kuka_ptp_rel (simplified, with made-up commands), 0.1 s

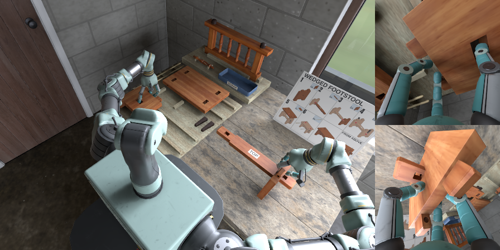R joints 82 46 -82 93 -107 89 110, 534 -183 962, 1 38 -92, 2 92 38, 17, tips 0 -35 146, 4 5 147, -6 5 146. L joints 55 60 -47 53 -145 108 132, 485 613 856, 0 0 -100, -100 1 0, 68, tips 0 87 145, 17 -10 147, -17 -10 147. Torso joints 386. Base. Camera -78 -211 1790, 46 43 -78, 70 -71 2

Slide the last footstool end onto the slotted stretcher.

R: GRIP(27.0)
L: GRIP(66.8)
L: SET_thumb({thumb_x 0.0, thumb_y -3.1, thumb_z 0.6})
